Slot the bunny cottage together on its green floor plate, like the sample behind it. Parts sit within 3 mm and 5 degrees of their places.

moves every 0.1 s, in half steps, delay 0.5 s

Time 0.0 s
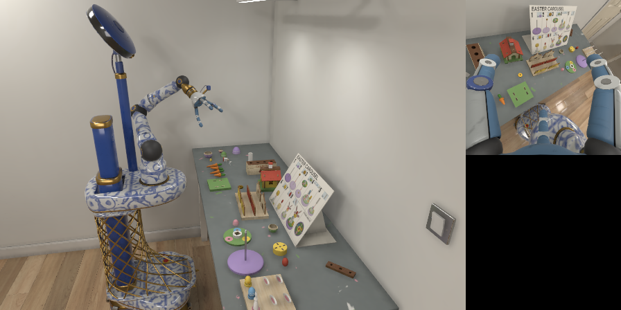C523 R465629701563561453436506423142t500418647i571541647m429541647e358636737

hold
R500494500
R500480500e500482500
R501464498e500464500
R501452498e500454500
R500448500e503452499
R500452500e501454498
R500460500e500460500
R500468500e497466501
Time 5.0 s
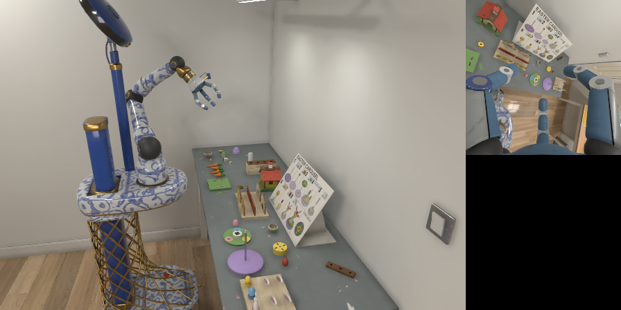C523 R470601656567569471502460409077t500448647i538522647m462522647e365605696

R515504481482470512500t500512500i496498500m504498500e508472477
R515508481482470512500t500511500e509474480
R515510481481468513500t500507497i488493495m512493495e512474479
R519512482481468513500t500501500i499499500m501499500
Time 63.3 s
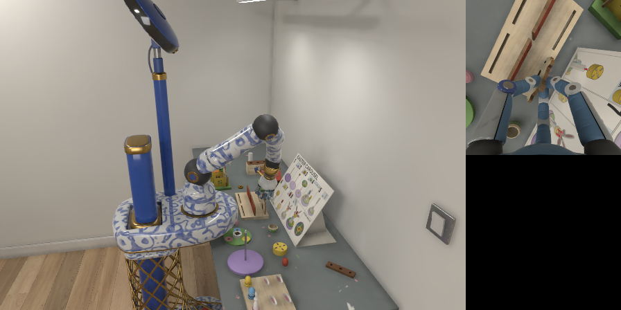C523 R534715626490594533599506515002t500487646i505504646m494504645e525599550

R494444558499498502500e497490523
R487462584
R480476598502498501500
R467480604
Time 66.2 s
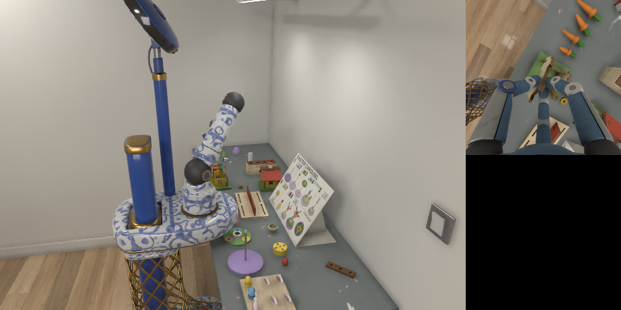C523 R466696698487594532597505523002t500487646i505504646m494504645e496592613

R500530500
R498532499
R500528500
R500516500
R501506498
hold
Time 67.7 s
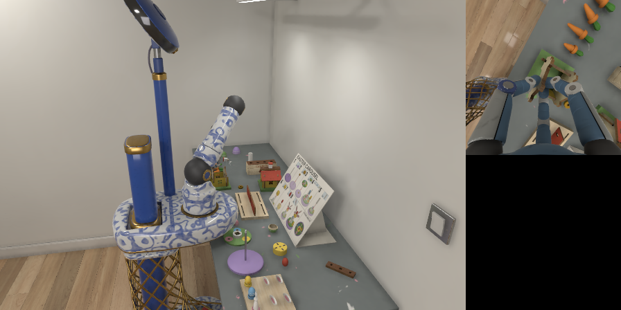C523 R466704698487595529597507522002t500487646i505504646m494504645e497596618

R500510500
R501510498
R501510498
R500510500
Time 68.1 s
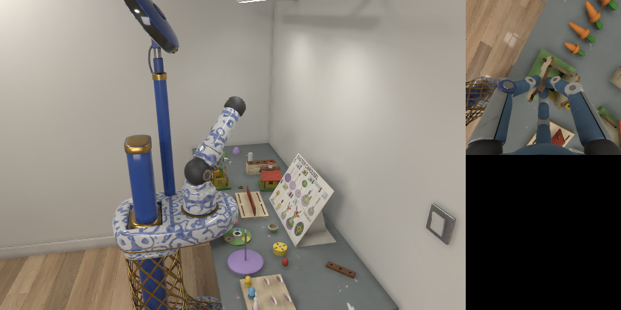C523 R466706698487595529597507522002t500487646i505504646m494504645e497598619

R500510500
R500510500
R500510500
R500508500
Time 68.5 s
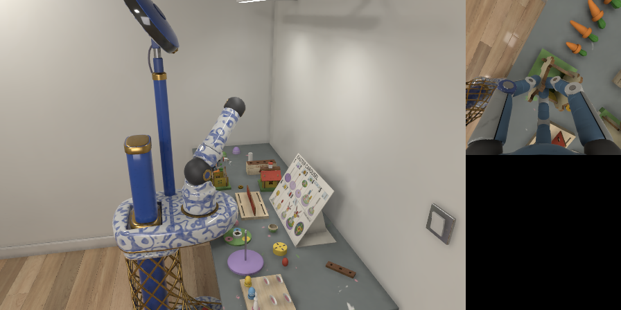C523 R466709698487595529597507522002t500487646i505504646m494504645e497599620

R500508500
R501506498
hold
hold
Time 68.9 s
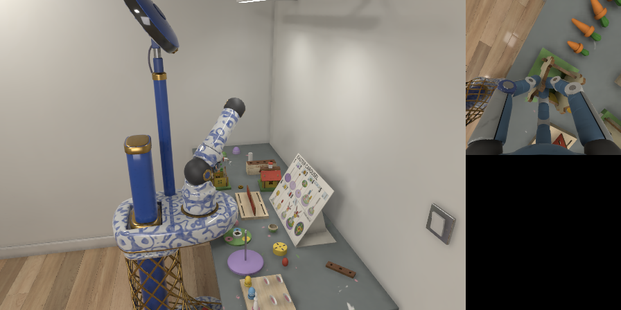C523 R466711698487595529597507522002t500487646i505504646m494504645e497600621

hold
Rm511493493
Rt500505498i495496497m505497497
Rt500499500i500500501m500500501
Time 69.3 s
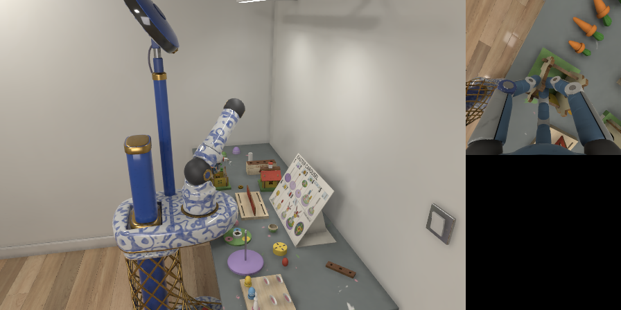C523 R466713698487595529597507522002t500487646i505504646m494504645e497601622

Ri501500500m499501500
Rt500499500i501501500m499501500
Rt500499499i501501499m498501499
Rt500497499i503502499m497501499
Rt500494499i509504499m494503500
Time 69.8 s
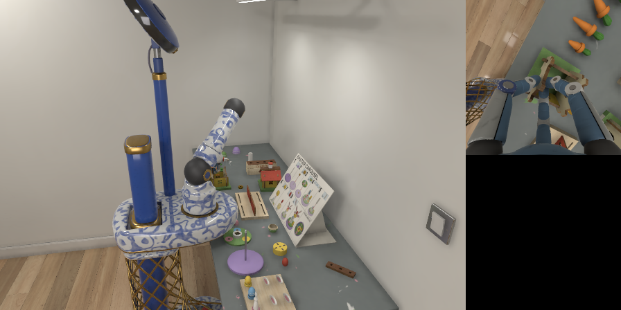C523 R466713698487595529597507522003t500486647i506504646m494504645e497600622

Rt500496500i508504500m494503501
Rt500499500m495503501
R500500500t500502500i503501501m497501501
Ri501500501
hold
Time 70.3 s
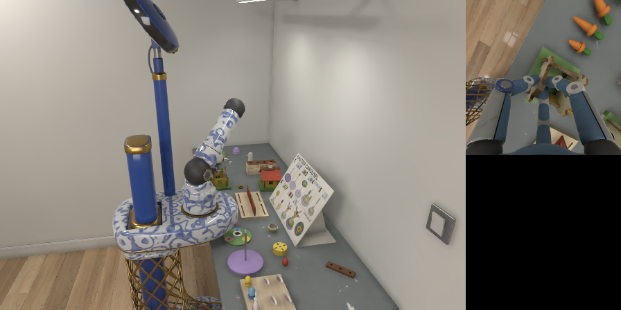C523 R466713698487595529597507522008t500484646i508506646m491506645e497601622

Rm499500500
hold
hold
R500494500
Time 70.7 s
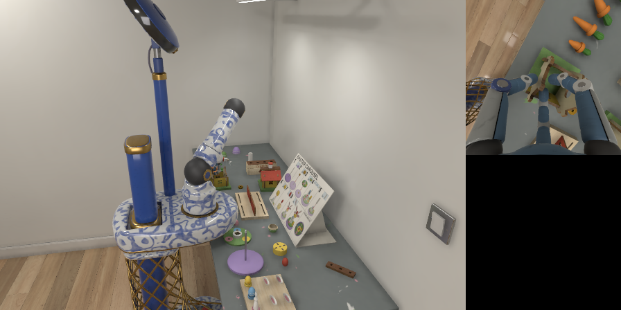C523 R466713698487595529597507522020t500481646i516509646m485509646e497601622

R500486500
R500474500
R500460500
R505452494499502497500
R515454485499504493500t500499501i501500500m499501500
R534470469499506488500t500495501i504502500m496503500
R553492454498506486500
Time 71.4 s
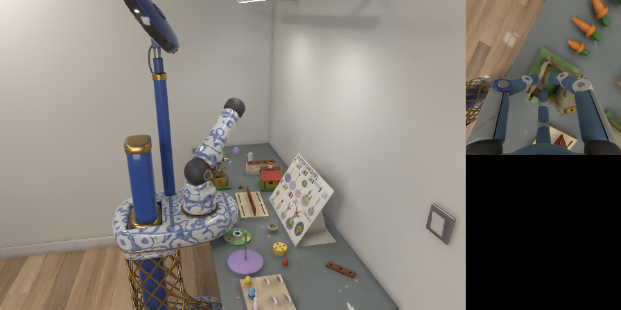C523 R466711698487595529597507522020t500482646i516509647m484509646e497600621

R567508442498506484500t500497500m497502500e495472467
R574516437498506486500
R574520437496506489500
R575522435494506493500
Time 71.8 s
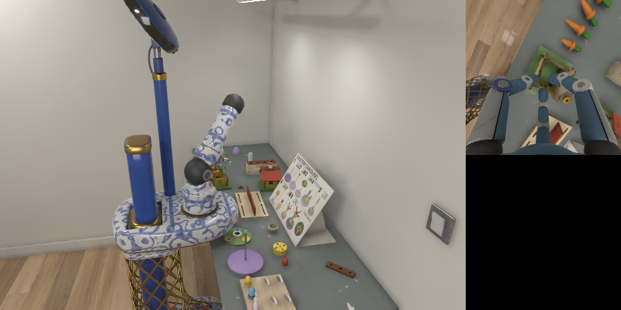C523 R469702696491595529598504520021t500481647i516509647m484509646e496594617

R578522434491504496500
R577520436490502498500
R576522437486502502500
R575522439480502506500
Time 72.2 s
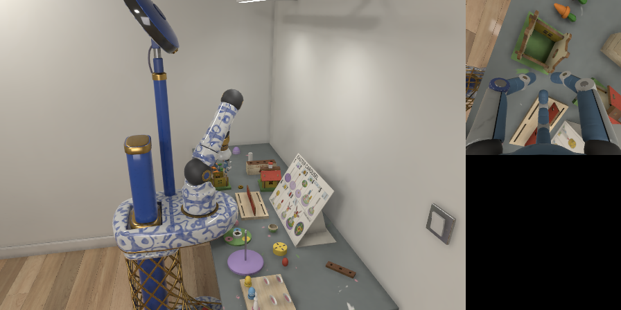C523 R484704683502596528599494516029t500477647i520511647m480512646e495588609

R570520446476502509500
R561518452475500513500e565542476
R544516465477500512500
R529512478483500508500
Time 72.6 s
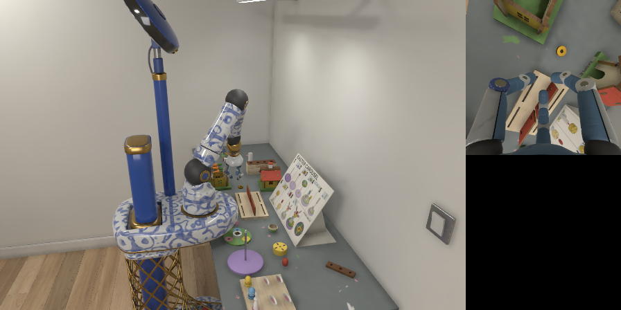C523 R500709669505597522599492514029t500477647i520511647m480512646e499586603

R514506489491500505500
hold
hold
R500500500
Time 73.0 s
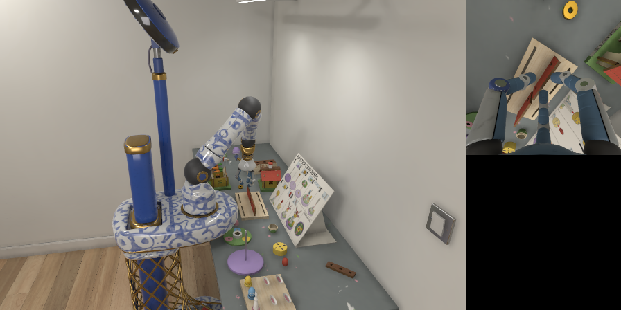C523 R514713658497600505599502513030t500477647i520511647m480512646e513593596

hold
hold
hold
R502506501
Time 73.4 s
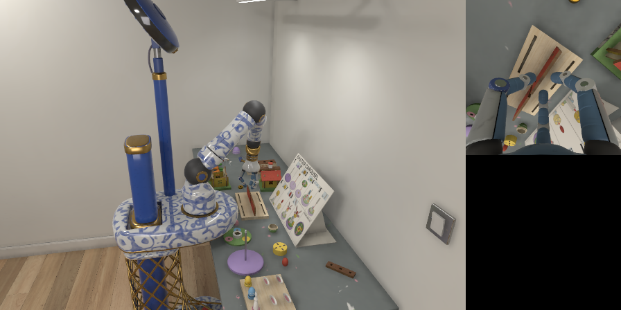C523 R517714656494600500599506513030t500477647i520511647m480512646e517597596

R504516502498500499500
R504526502
R501532503
R499530502
R500520500
R500510500
hold
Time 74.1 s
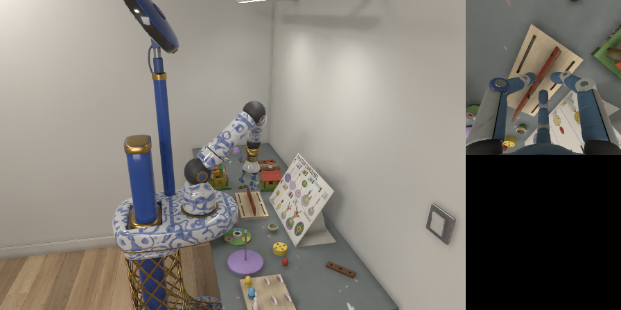C523 R517716656494600499599506513030t500477647i520511647m480512646e517598597

R500500500
Rt500503500i497499500m502499500
Rt500505500i495497500m504498500
Rt500505500
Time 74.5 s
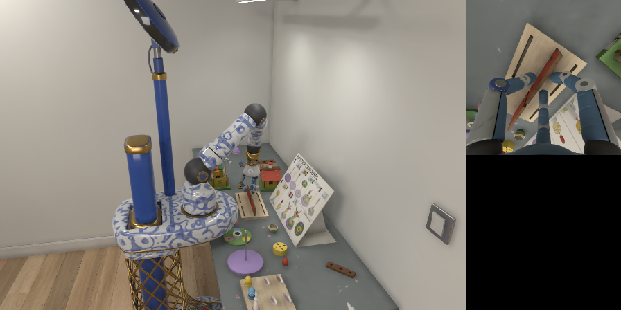C523 R518722656494600499599506513030t500477647i520511647m480512646e519601600

Rt500505500i495497500m504497500
Rt500505500i495497500m504497500
Rt500505500i495497500m504497500
Rt500505500i495497500m504498500
Ri495497500m504498500
